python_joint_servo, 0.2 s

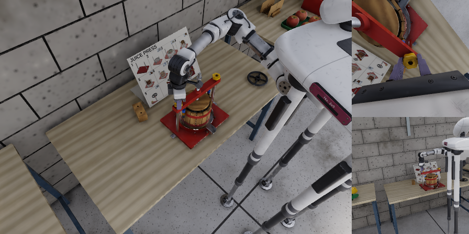R joints -16 109 -88 106 -71 87 48, 399 451 969, 0 0 -100, -96 29 0, 34. Torso joints 601. Base. Camera -228 721 1806, 54 -22 -81, -38 -93 0
arm.servo_j([-0.277, 1.897, -1.529, 1.842, -1.240, 1.525, 0.838])
arm.gripper.move(0.034)
torso.move(0.601)
base.move(0.000, 0.000, 0.000)

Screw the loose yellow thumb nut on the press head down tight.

arm.servo_j([-0.284, 1.911, -1.543, 1.834, -1.233, 1.517, 1.373])
arm.gripper.move(0.025)
torso.move(0.602)
